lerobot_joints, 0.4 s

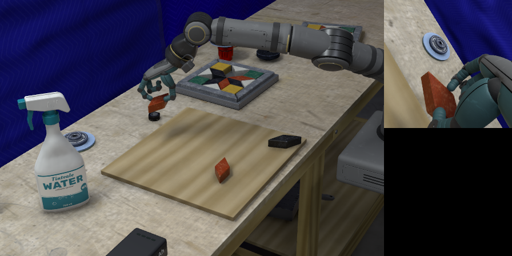R joints -58 60 -59 39 46 59 5, 572 386 115, 0 2 -100, 94 35 0, 17, tips 14 18 92, 15 58 93, 5 38 53. Torso joints 509. Base. Camera -273 1466 802, 50 -72 -49, -83 -55 -4
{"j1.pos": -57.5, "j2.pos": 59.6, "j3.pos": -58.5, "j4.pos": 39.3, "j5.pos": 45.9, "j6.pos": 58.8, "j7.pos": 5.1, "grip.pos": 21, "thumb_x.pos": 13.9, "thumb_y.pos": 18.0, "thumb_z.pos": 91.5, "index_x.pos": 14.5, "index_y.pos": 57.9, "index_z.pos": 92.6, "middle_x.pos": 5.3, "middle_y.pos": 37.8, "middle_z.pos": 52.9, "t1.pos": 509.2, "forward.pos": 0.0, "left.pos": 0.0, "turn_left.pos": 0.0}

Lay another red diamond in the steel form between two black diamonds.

{"j1.pos": -59.4, "j2.pos": 55.9, "j3.pos": -64.5, "j4.pos": 52.9, "j5.pos": 40.9, "j6.pos": 56.6, "j7.pos": 14.8, "grip.pos": 3, "thumb_x.pos": 14.1, "thumb_y.pos": 26.4, "thumb_z.pos": 88.3, "index_x.pos": 15.6, "index_y.pos": 48.6, "index_z.pos": 88.8, "middle_x.pos": 5.3, "middle_y.pos": 37.3, "middle_z.pos": 53.6, "t1.pos": 509.2, "forward.pos": 0.0, "left.pos": -0.1, "turn_left.pos": 0.0}
